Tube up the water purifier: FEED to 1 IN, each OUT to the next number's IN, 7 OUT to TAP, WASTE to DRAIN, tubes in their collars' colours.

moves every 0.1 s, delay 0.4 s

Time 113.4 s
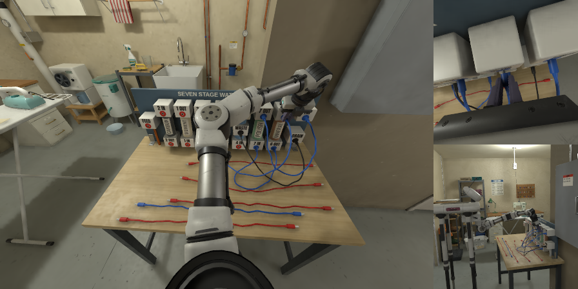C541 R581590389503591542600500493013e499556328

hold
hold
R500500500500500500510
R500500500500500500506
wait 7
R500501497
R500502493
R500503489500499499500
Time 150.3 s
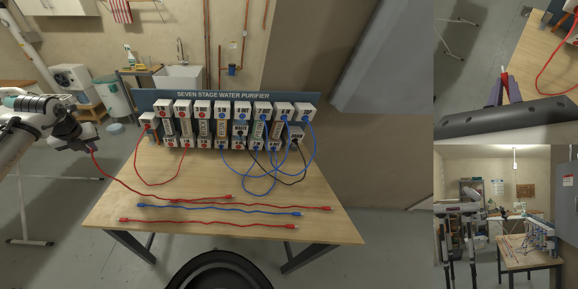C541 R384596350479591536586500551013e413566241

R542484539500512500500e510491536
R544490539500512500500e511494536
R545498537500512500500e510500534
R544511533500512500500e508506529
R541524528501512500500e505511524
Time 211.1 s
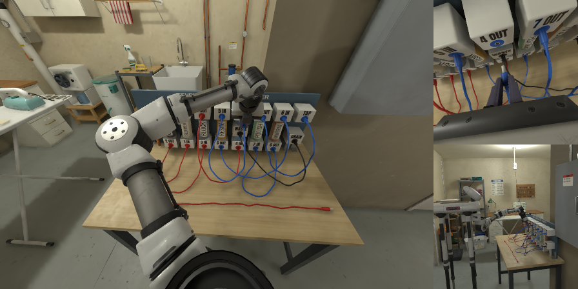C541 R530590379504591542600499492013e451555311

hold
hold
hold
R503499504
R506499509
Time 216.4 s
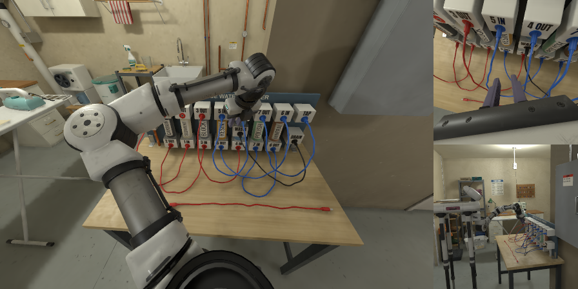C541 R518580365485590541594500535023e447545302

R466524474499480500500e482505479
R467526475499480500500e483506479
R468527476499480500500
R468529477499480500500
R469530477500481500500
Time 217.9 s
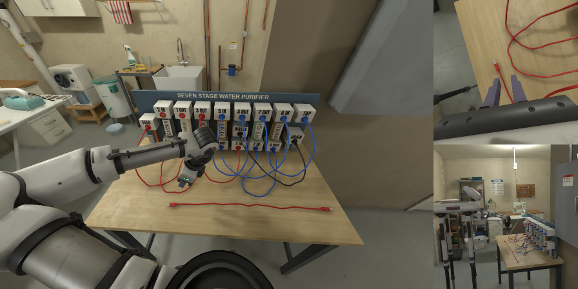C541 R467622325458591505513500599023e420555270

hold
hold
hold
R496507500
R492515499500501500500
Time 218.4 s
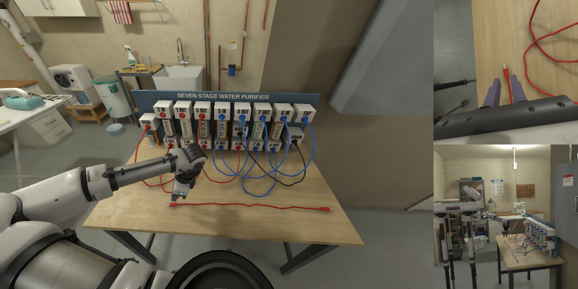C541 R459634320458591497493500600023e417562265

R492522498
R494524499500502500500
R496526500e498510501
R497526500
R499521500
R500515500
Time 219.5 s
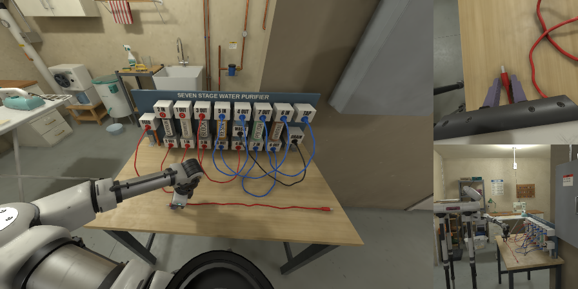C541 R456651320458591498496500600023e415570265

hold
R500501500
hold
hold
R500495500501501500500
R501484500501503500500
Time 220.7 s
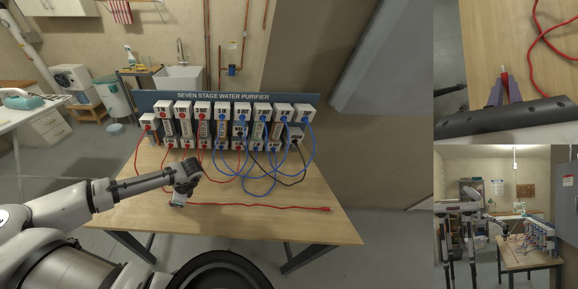C541 R456645320458591501501499600013e415567262

R474453494500519501500e507491446
R476452493500519501500e509494451
R482450496500520500500e509496461
R489448498500520500500
R495448505500519500500
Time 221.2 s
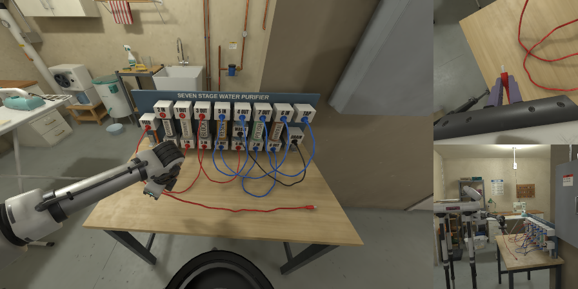C541 R446620317460591514533500594013e416555237

R498451515499519501500
R498461530499520500500e497494520
R496475543500520500500e495496532
R496488552501519500500e493502540
R496497555501519501500e492507543
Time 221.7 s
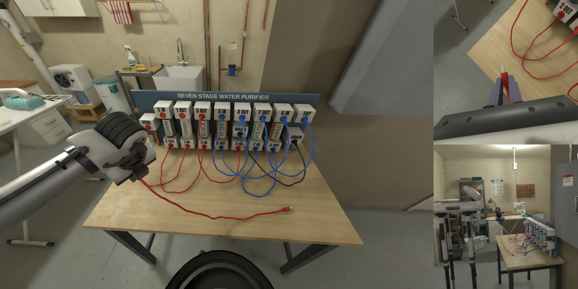C541 R438594316467591527563499578013e419553219

R496503556500519501500e493510544
R495506555500519500500e495512544
R495509555500519500500e498512544
R496510555501520500500e500513543
R497510555501520501500e502515544
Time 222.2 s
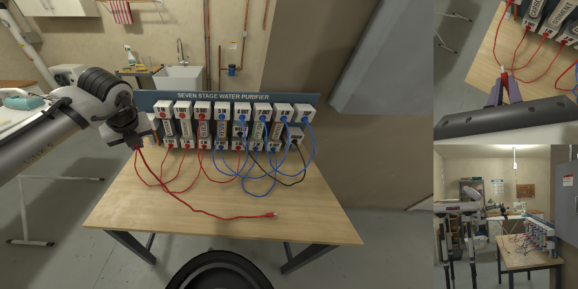C541 R436582337478591536585500552013e417553235

R497511554501519501500e505514546
R497513554500518500500e508514546
R498513554500518500500e511515546
R499512548501514500500e513510543
R500509538501507501500
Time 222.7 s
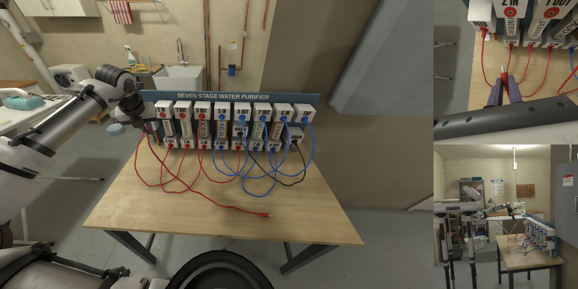C541 R434585365492591541598500520013e416559258

R500506523
R500503510
hold
hold
hold
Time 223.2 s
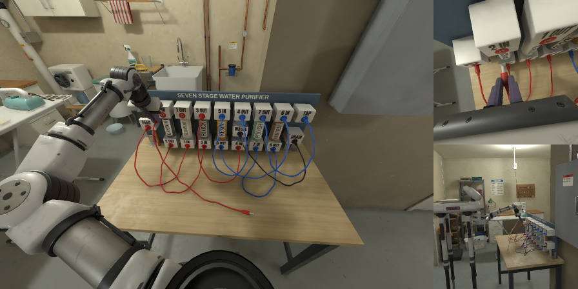C541 R434591390503591542600500494013e422564279

R503500504
R505500509499501499500
R505501511
R503502510500500500500
R501502508
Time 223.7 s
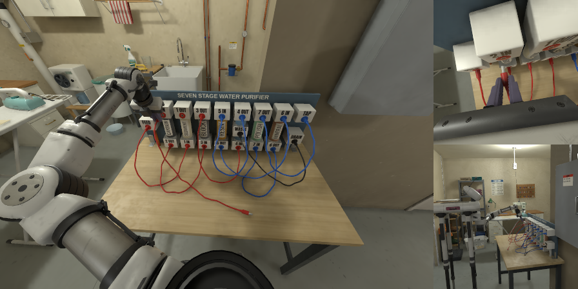C541 R434591392502591542600500494013e423565282

R500500509
R501500510501500500500
R502501511502500500500
R502501510
R503501510503500500500
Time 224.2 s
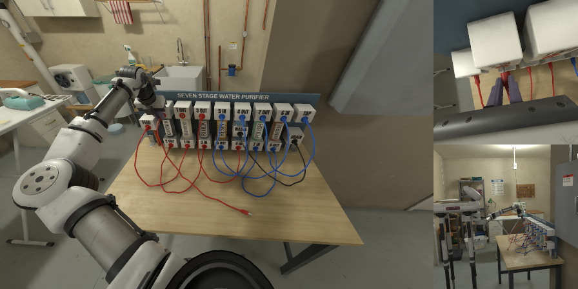C541 R435592397503591542600500494013e425565286

R503501511
R503501511
R503502512504501499500
R504502513
R505502513
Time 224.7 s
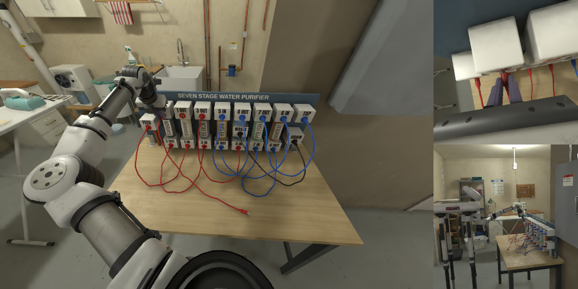C541 R436592399502591542600500494013e427565289

R505502513504500500500
R505502513
hold
R503501508503501500500
R501500502501501500500e499497497
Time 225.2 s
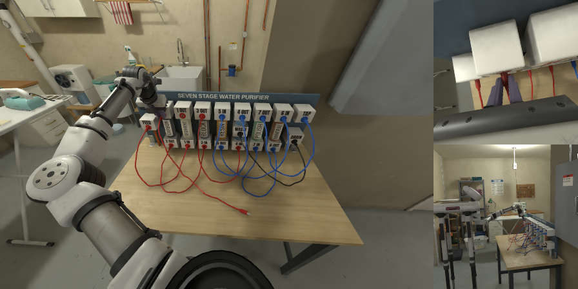C541 R436592400503590543600500494013e427566290

R501500500500501500500
R501500498
hold
hold
R500499500500500500500
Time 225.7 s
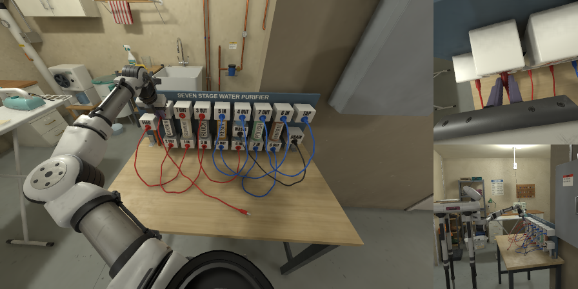C541 R435592400502590543600500494013e427565289

hold
hold
hold
R500500499500500500510
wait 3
R500499499
R501493494499500500500
R501484487
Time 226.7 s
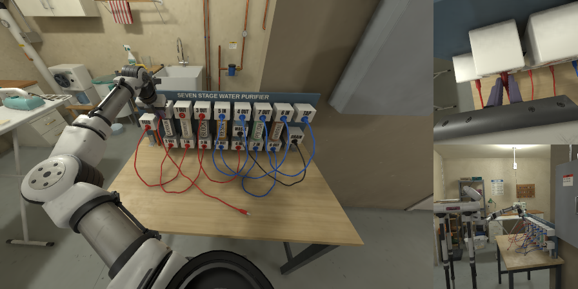C541 R435592400502590543600500494013e426565288

R506474478500505499500
R512468471500512499500
R519470466500517500500e491490477
R525475464500519500500e491492477
R530483463500519500500
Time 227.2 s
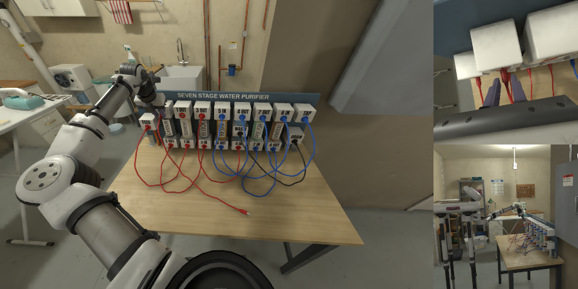C541 R435589397502591542600500494023e426563287

R533490463499520500500
R535499463499520500500
R536506464499520499500e491512483
R537512466500519499500e492514486
R538516468500520500500e493516489
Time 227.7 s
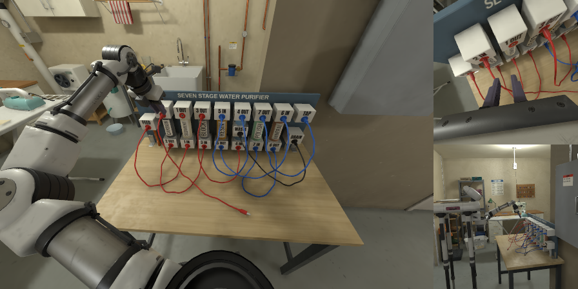C541 R444576382513590541596500470023e421560276

R538520470500520500500e494519493
R537523471499520499500e495521496
R535525472499519499500e496523498
R535526473500520500500e497522499
R534528474500520500500e498523501
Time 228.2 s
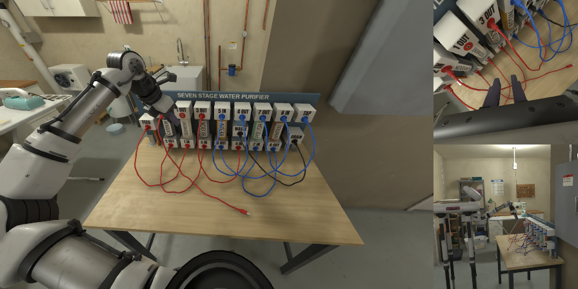C541 R462578364525591534580500441023e417566268

R534529475499519500500e499522503
R533530475499519500500e500522504
R532530475500519500500
R532531475500519499500
R532531476500519499500e503522507
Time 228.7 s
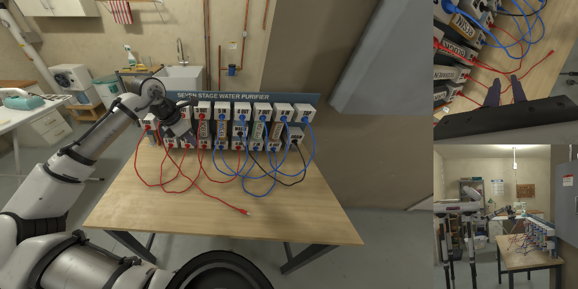C541 R481591348536591523552501415023e415577267

R531532476500520500500e504519508
R530532476500520500500
R530533476499519500500
R530533477500519500500
R530533477500519500500e508518514
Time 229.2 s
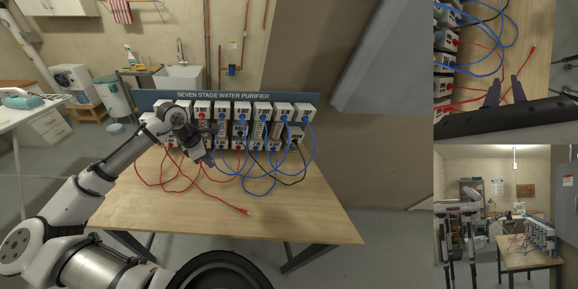C541 R498606335542590509521500402023e416588269

R529534478500519500500e509516515
R528535478500519500500
R527535479500519500500
R522530483500515500500
R515523489500510500500
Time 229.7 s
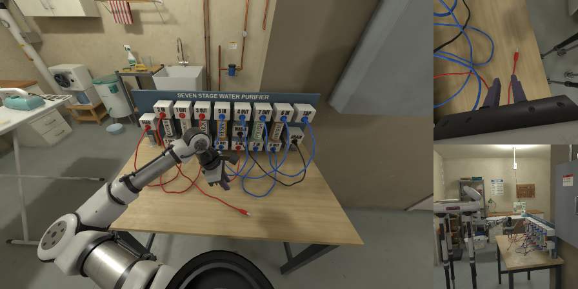C541 R512622324542590496490500401023e419599275

R507513494500505500500
hold
R500501500
hold
hold
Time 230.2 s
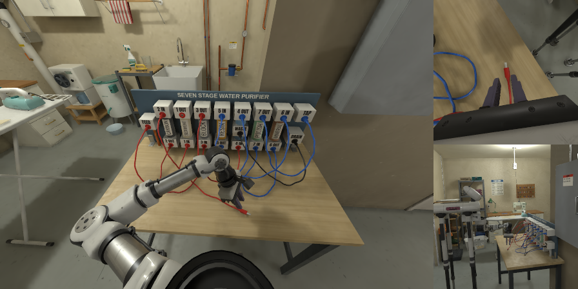C541 R525639313539590483460500409023e425607283

hold
R503506498500501501500
R507512496500502501500
R507518496500503500500
R503521498501502500500e503507498
R500519500e500505496
R500514500
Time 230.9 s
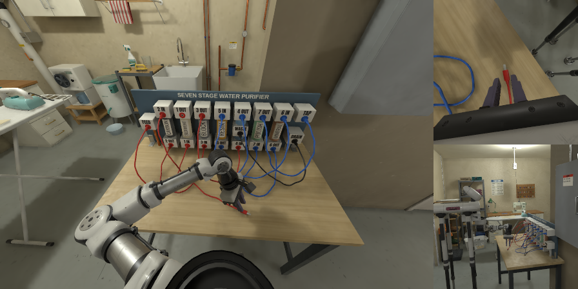C541 R527642312538591482457500410023e425608283

R500507500500500500500
hold
hold
R500502500500500500477
hold
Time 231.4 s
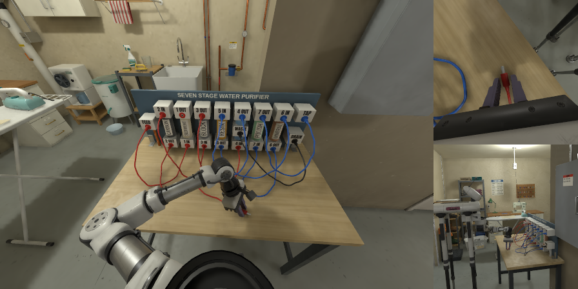C541 R528651312538591481455500411023e426612283

hold
hold
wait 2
R499496502500499500500
R497486503500497500500
R493474504500492500500
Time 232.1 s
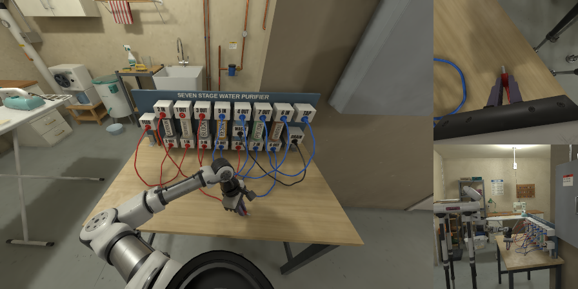C541 R528651312538591481455500411013e426612283

R489466506500486500500
R485464510500482500500
R482465512500481500500e488481486
R479468514500481500500e488481484
R476470516500481500500e488484482
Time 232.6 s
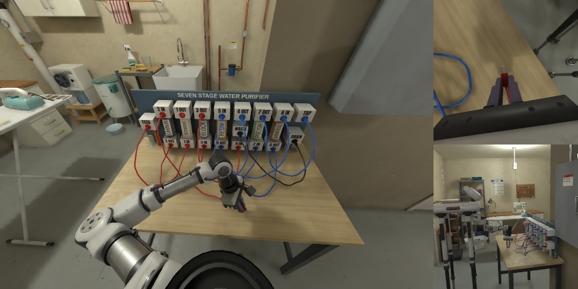C541 R526644313539591484462500408013e425610282

R475472517500480500500e490486483
R474473518500480500500e491484484
R473474520500481500500e491483484
R473475520500481500500
R473476521500480500500
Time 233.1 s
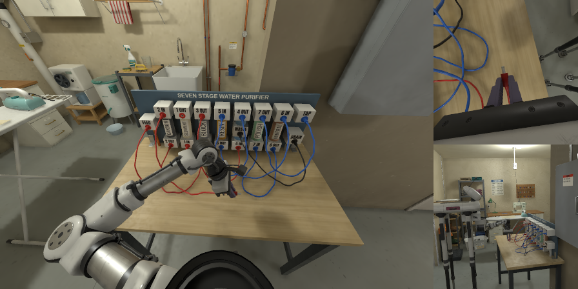C541 R516627320542591498495500400013e420602275

R473477522500480500500
R473478523500481500500
R472479524500481500500e496482492
R472480525500480500500
R472481526501480500500
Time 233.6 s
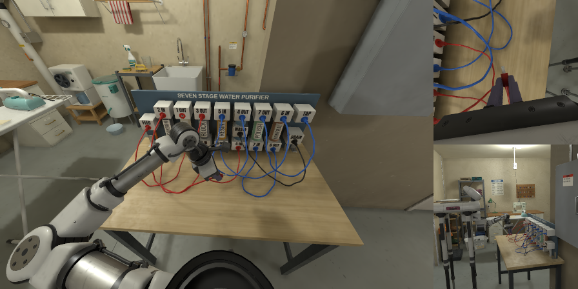C541 R502614330540591513530500405013e416594267

R473483527501481500500
R472484528500481500500
R472484529500480500500e501480502
R473485529500480500500
R473487530500480501500
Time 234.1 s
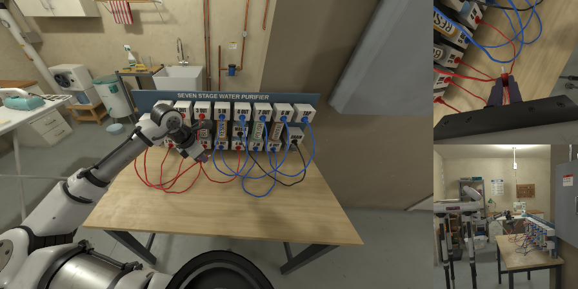C541 R488604343534591526560500420013e414585264

R473488530500481501500
R473488531501481500500
R474488531501480500500e506483512
R475489533500480500500e507481513
R477491534500480501500
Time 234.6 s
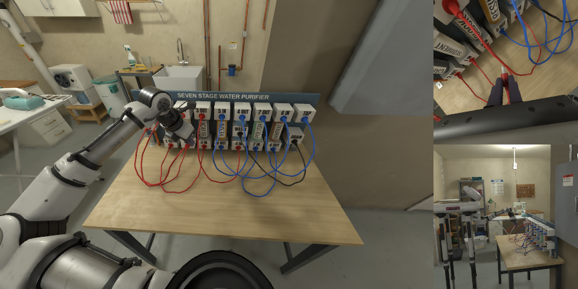C541 R475597356524591534582500443013e415577266

R480493536500481500500
R484496538501481500500
R490499537501486500500
R495502532501493501500e513494524
R499503522500498501500e509496515
